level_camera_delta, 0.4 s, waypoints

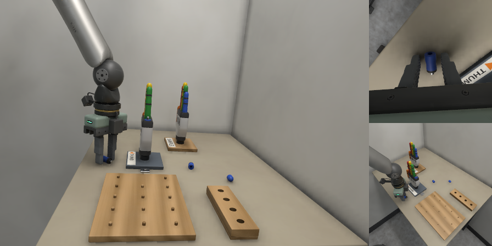R -192 266 721, 0 100 0, 52 0 85, 32. Base. Camera 281, 2 20 98, 100 -10 0

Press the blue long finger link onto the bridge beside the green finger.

R500501500500500500468 B500500500
